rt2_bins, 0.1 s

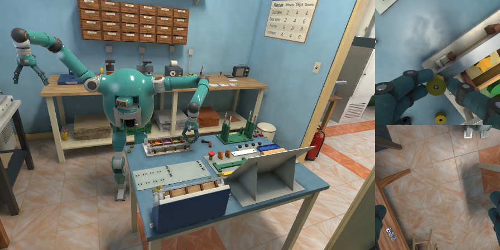R 373 -481 407, 0 0 -100, 0 100 0, 126, tips 0 -75 146, 12 74 147, -12 74 147. L 457 419 75, 0 0 -100, -45 -90 0, 19, tips 0 20 145, 12 -13 146, -12 -19 147. Base. Camera 1650 128 805, -87 19 -45, 17 98 9

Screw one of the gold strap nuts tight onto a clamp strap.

0 128 128 128 128 128 128 0 128 128 128 128 128 128 128 128 128 128 128 128 128 128 128 201 128 129 128 128 124 128 128 127 128 128 128 128
